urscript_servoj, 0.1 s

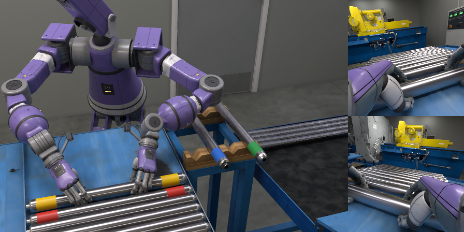R joints 105 16 -90 59 100 -27 15, 669 78 949, -5 52 -85, 89 40 20, 35, tips 15 22 123, 22 74 125, 3 69 127, -13 67 122. L joints 95 61 -83 109 27 -50 102, 605 218 947, 35 -35 -87, -89 -41 -19, 34, tips 16 -26 122, 21 -77 126, 4 -73 126, -13 -71 122. Torso joints 431. Base. Camera 1655 442 1843, -86 -8 -50, -10 99 2
servoj([1.8259, 0.2846, -1.5779, 1.0339, 1.7458, -0.4702, 0.2619]) # right
rq_move(162) # right
set_thumb([0.015, 0.022, 0.123]) # right
set_index([0.022, 0.074, 0.125]) # right
set_middle([0.003, 0.069, 0.127]) # right
set_ring([-0.013, 0.067, 0.122]) # right
servoj([1.6536, 1.0671, -1.4518, 1.9110, 0.4640, -0.8772, 1.7837]) # left
rq_move(165) # left
set_thumb([0.016, -0.026, 0.122]) # left
set_index([0.021, -0.077, 0.126]) # left
set_middle([0.004, -0.073, 0.126]) # left
set_ring([-0.013, -0.071, 0.122]) # left
set_torso([0.431])
set_base([0.000, 0.000, 0.0000])

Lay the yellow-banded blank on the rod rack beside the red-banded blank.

servoj([1.8218, 0.2831, -1.5860, 1.0356, 1.7388, -0.4660, 0.2657]) # right
rq_move(114) # right
set_thumb([0.014, 0.013, 0.125]) # right
set_index([0.021, 0.083, 0.125]) # right
set_middle([0.004, 0.080, 0.125]) # right
set_ring([-0.012, 0.079, 0.121]) # right
servoj([1.6471, 1.0637, -1.4544, 1.9126, 0.4533, -0.8816, 1.7895]) # left
rq_move(117) # left
set_thumb([0.014, -0.012, 0.124]) # left
set_index([0.020, -0.083, 0.125]) # left
set_middle([0.004, -0.077, 0.125]) # left
set_ring([-0.012, -0.079, 0.121]) # left
set_base([0.000, 0.000, -0.0001])
